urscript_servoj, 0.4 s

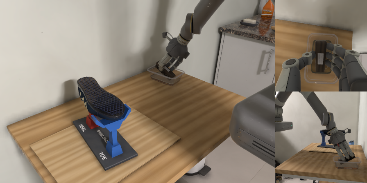R joints 32 51 14 91 22 18 25, 754 -194 81, 49 10 -87, 20 -98 0, 28, tips 0 -28 176, 30 23 178, 0 23 177, -30 24 177. Torso joints 782. Base. Camera -90 613 588, 70 -52 -49, -60 -80 -1
servoj([0.5519, 0.8977, 0.2413, 1.5857, 0.3778, 0.3128, 0.4314])
rq_move(208)
set_thumb([0.000, -0.028, 0.176])
set_index([0.030, 0.023, 0.178])
set_middle([0.000, 0.023, 0.177])
set_ring([-0.030, 0.024, 0.177])
set_torso([0.782])
set_base([0.000, 0.000, 0.0000])

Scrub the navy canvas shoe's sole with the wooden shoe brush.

servoj([0.4540, 0.7036, 0.1531, 1.6980, 0.3788, 0.3913, 0.5448])
rq_move(233)
set_thumb([0.000, -0.004, 0.166])
set_index([0.030, 0.010, 0.173])
set_middle([0.000, 0.008, 0.171])
set_ring([-0.030, 0.014, 0.174])
set_base([0.000, 0.000, -0.0005])
